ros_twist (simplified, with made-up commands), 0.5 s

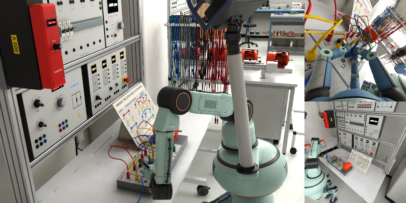R 304 192 104, 48 -87 -14, -85 -50 19, 5, tips 0 -22 145, 5 -1 147, -5 1 148. Base. Camera -141 1335 881, 33 -87 -36, -94 -34 -3

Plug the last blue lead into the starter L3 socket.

twist: {linear: {x: -0.006, y: -0.011, z: -0.008}, angular: {x: 0.00, y: 0.00, z: 0.00}}
gripper: {position: 0.019}
thumb: {thumb_x: 0.000, thumb_y: 0.000, thumb_z: 0.000}
index: {index_x: 0.000, index_y: 0.000, index_z: 0.000}
middle: {middle_x: 0.000, middle_y: 0.000, middle_z: 0.000}
cmd_vel: {linear: {x: 0.000, y: 0.000}, angular: {z: 0.000}}
